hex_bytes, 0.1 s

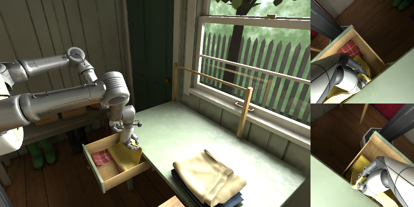R -126 744 886, 48 81 35, -65 59 -48, 0, tips 19 50 132, 27 61 136, 7 60 136, -11 53 132. L -246 743 1069, 51 81 29, 70 -59 41, 0, tips 19 -50 132, 28 -62 136, 6 -60 136, -11 -53 132. Base. Camera 1598, -1 46 89, 100 2 0

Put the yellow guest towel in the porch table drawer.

80282B80080D7FF800FFF8008008008008008008008008008008008008007D98037F8804803FFF800800800800800800800800800800800800800800800
